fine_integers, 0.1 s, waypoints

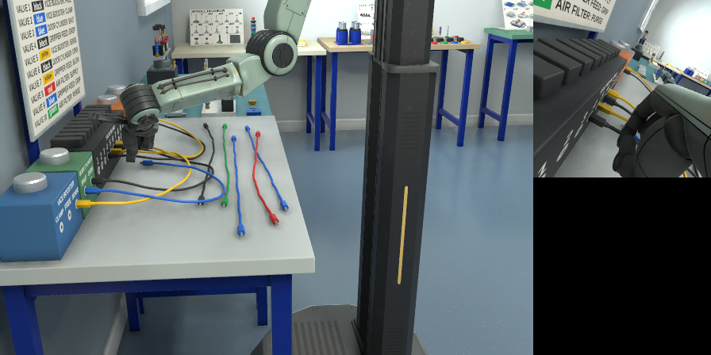R 567 61 902, 21 -25 -95, 0 -97 25, 0, tips 24 57 119, 25 64 133, 8 55 75, -14 52 67. Base. Camera 275 1443 1357, -3 -94 -35, -100 4 -1
56736,6120,90224,28726,386,2977,0,2369,5695,11902,2506,6438,13296,815,5455,7523,-1362,5209,6657,0,0,0

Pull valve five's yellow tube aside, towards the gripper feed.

55941,6026,90913,28723,545,3012,39,2369,5295,12402,2706,5538,12496,815,5355,7523,-1362,5109,6657,2,0,-5
